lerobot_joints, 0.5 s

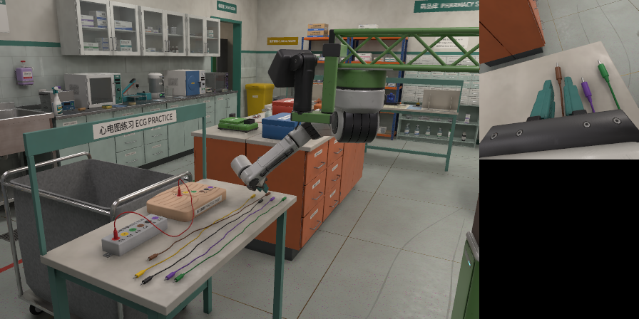R joints 68 83 -130 92 46 -90 -34, 736 -435 47, -18 -74 -64, -97 23 0, 20. Torso joints 447. Base. Camera 245 1114 625, 35 -90 -26, -93 -37 1
{"j1.pos": 67.7, "j2.pos": 83.1, "j3.pos": -130.3, "j4.pos": 91.6, "j5.pos": 46.0, "j6.pos": -89.6, "j7.pos": -34.1, "grip.pos": 21, "t1.pos": 447.0, "forward.pos": 0.0, "left.pos": 0.0, "turn_left.pos": 0.0}

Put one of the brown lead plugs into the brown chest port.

{"j1.pos": 70.6, "j2.pos": 76.3, "j3.pos": -127.2, "j4.pos": 84.9, "j5.pos": 38.3, "j6.pos": -88.0, "j7.pos": -39.6, "grip.pos": 21, "t1.pos": 446.4, "forward.pos": 0.0, "left.pos": -0.1, "turn_left.pos": 0.0}
